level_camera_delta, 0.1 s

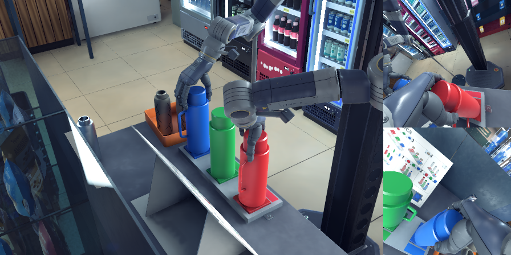R -21 634 1101, 0 100 -1, -87 0 -49, 69, tips 16 3 125, 21 87 125, 3 86 125, -12 81 122, -28 83 109. L 130 635 842, -1 100 0, -35 0 -94, 68, tips 15 -7 124, 21 -90 125, 4 -90 125, -12 -85 121, -27 -86 109. Base. Camera 844, -3 55 83, 100 6 0

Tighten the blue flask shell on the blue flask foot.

R501503501501551500485t503525499i499485499m500491499r500500500 L500502500500549499485t501475498i500516499m501509499r500500500 B500500500
